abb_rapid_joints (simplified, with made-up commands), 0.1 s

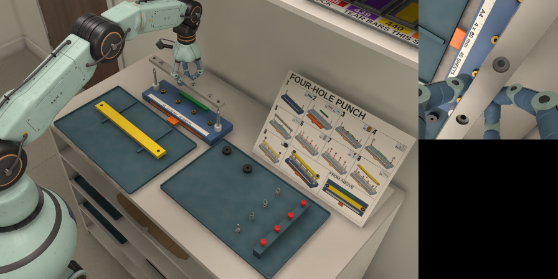R joints -7 61 45 -1 73 7, 667 85 158, -5 -1 -100, 100 1 -5, 19, tips 0 -28 147, 6 10 142, -8 10 142. Torso joints 319. Base. Camera -131 -816 1125, 49 48 -73, 70 -71 0
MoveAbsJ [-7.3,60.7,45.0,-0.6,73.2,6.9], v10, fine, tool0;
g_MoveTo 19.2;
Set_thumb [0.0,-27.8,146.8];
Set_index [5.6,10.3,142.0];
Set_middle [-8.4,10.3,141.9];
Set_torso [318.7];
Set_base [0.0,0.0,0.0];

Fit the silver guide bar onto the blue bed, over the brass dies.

MoveAbsJ [-7.3,61.1,45.3,-0.7,72.5,6.9], v80, fine, tool0;
g_MoveTo 4.3;
Set_thumb [0.0,-8.8,139.2];
Set_index [-2.9,-1.7,135.0];
Set_middle [-1.3,0.6,136.6];
